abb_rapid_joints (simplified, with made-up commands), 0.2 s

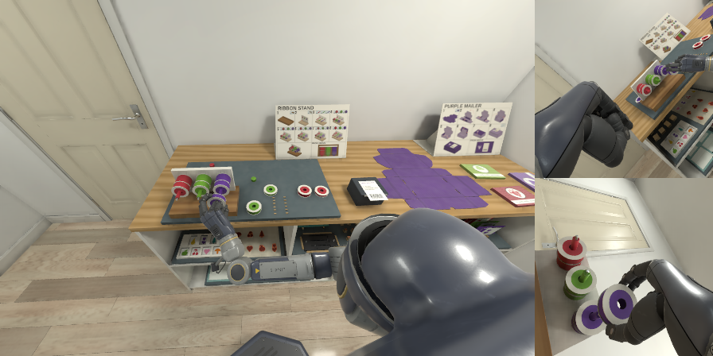R joints 54 29 -113 90 -94 -66 66, 541 -113 146, 88 -48 -6, 37 59 72, 56, tips 15 9 124, 24 80 125, 6 79 125, -10 43 56, -22 42 51. L joints 69 66 -28 87 104 -103 -38, 437 344 348, 24 -35 -91, -52 74 -42, 0, tips 21 -44 80, 18 -47 124, 6 -44 74, -10 -40 66, -22 -39 60. Torso joints 586. Base. Head -33 42. Camera 103 -44 633, 62 -40 -67, -54 -84 0
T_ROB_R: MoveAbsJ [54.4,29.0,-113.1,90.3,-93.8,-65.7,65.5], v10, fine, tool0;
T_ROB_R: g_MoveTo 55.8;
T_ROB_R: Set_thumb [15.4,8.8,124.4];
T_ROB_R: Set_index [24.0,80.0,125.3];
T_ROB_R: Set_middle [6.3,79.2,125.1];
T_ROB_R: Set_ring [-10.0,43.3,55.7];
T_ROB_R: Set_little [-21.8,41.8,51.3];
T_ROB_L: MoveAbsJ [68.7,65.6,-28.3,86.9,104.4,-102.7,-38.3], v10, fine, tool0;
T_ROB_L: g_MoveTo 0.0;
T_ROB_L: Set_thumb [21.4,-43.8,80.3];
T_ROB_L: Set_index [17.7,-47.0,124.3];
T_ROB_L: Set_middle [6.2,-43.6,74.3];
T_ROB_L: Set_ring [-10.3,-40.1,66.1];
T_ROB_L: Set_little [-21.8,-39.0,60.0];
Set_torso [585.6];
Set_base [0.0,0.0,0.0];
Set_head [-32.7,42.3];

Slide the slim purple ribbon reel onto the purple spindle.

T_ROB_R: MoveAbsJ [52.6,29.0,-113.9,84.1,-98.1,-69.7,69.4], v150, fine, tool0;
T_ROB_R: g_MoveTo 40.8;
T_ROB_R: Set_thumb [16.3,30.7,122.4];
T_ROB_R: Set_index [22.9,69.3,124.2];
T_ROB_R: Set_middle [6.2,68.4,123.2];
T_ROB_R: Set_ring [-10.3,42.7,55.9];
T_ROB_R: Set_little [-21.4,41.7,51.3];
T_ROB_L: Set_thumb [21.3,-44.4,80.8];
T_ROB_L: Set_index [16.9,-48.0,124.5];
T_ROB_L: Set_middle [6.0,-43.3,74.4];
T_ROB_L: Set_ring [-10.3,-40.2,66.0];
T_ROB_L: Set_little [-21.7,-39.0,59.9];
Set_base [-0.1,0.0,0.0];
